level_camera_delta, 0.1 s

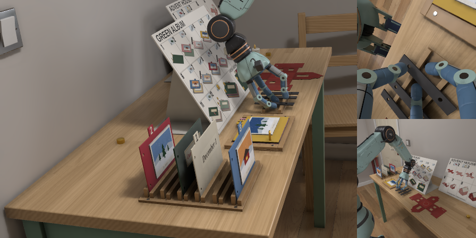R 222 475 1327, 53 82 -19, -77 57 28, 31, tips 0 -24 147, 20 11 147, -21 12 146. Base. Camera 503, -4 35 93, 99 11 0

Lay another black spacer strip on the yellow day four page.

R499504500500500500498t500503500i497499500m502499500
